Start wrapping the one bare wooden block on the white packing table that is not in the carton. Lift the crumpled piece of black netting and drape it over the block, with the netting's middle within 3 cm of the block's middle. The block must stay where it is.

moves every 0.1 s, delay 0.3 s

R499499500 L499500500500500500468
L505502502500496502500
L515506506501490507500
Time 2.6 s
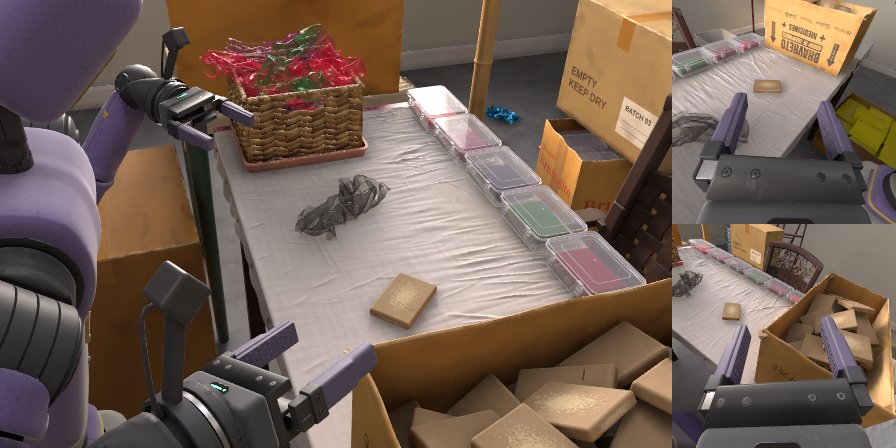C536 R501588328566507575572465440068e431624281 L467606439580507440440502420068e398645448

L520508509501486509500
L521509510501485510500
L521510510501485510500
L521510511501484509500
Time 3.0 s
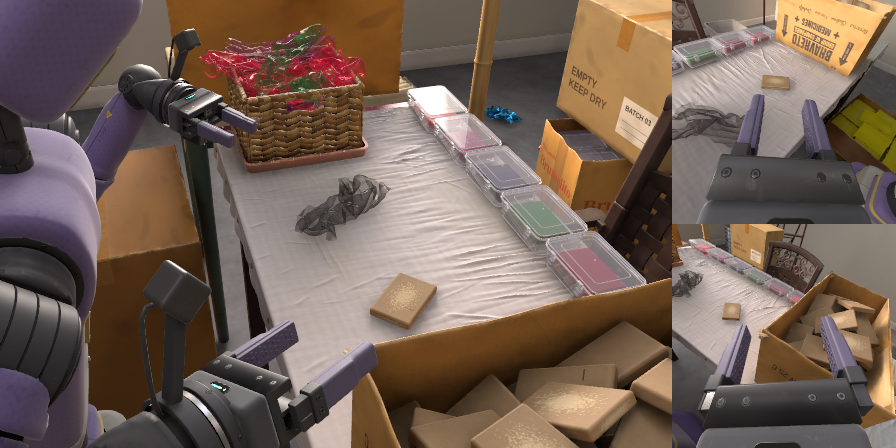C536 R501588328566507575572465440068e431624281 L473609442586515451450498413036e398643450

L520510511501484509500
L519511510501484510500
L518512510501484510500
L518512510501484510500
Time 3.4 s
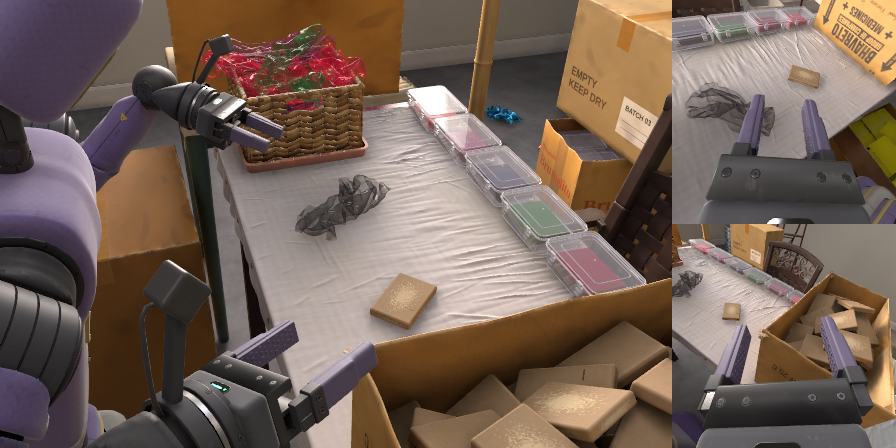C536 R501588328566507575572465440068e431624281 L481613446591527469469494405036e398640454

L518513510501484510500
L517514510501484509500
L515516510501485509500
L513517509501485510500
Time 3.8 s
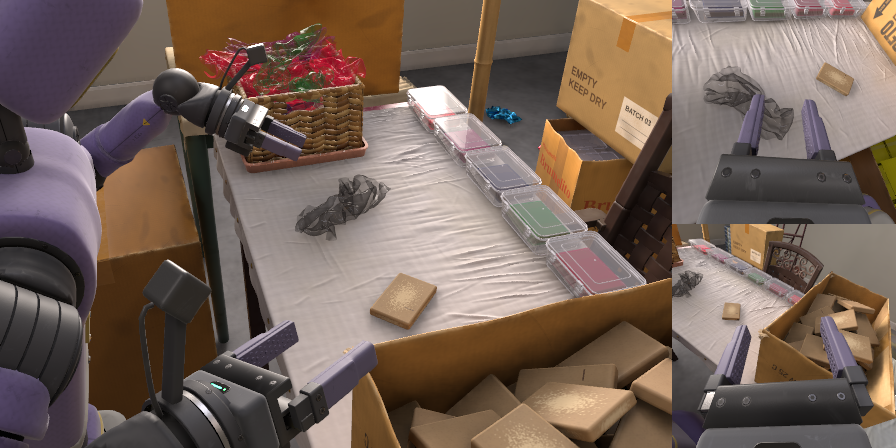C536 R501588328566507575572465440068e431624281 L490619450591541490493492401036e402634461

L512518509501484510500
L511519508502484510500
L509520507502485510500
L507520506501485509500
